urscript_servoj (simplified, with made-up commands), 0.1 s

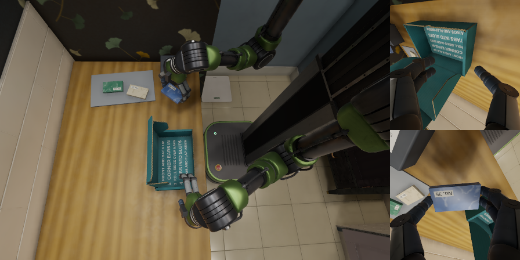R joints -28 -2 123 -33 -96 -120, 453 -78 990, 8 12 -99, -77 64 1, 84, tips 0 -50 145, 12 52 147, -12 51 146. L joints 26 -7 128 -1 -101 -115, 426 307 996, 27 -50 -82, 15 86 -48, 75, tips 0 47 145, 12 -45 146, -12 -45 146. Torso joints 702. Base. Camera 434 331 1675, -8 -33 -94, -100 5 7
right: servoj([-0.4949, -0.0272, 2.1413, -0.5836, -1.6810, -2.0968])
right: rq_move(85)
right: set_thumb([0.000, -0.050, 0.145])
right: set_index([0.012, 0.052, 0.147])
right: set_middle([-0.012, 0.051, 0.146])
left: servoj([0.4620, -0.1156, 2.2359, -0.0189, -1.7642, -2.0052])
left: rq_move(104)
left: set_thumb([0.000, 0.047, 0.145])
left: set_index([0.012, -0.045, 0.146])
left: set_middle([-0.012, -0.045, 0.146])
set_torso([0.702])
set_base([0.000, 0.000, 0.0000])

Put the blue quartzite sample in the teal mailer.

right: servoj([-0.6930, -0.0222, 2.1374, -0.6775, -1.8167, -1.9125])
right: rq_move(114)
right: set_thumb([0.000, -0.030, 0.144])
right: set_index([0.012, 0.035, 0.147])
right: set_middle([-0.012, 0.032, 0.146])
left: servoj([0.4622, -0.1154, 2.2350, -0.0185, -1.7636, -2.0052])
left: rq_move(103)
left: set_index([0.012, -0.046, 0.146])
set_base([0.000, 0.000, -0.0003])
